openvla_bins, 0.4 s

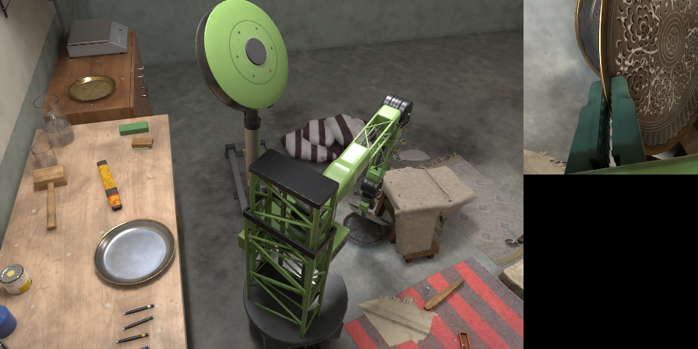R 583 237 2383, -1 72 69, 59 -55 58, 5. Base. Camera 2013, 0 -72 -69

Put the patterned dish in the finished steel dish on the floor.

113 174 146 176 152 104 0 128 128 128
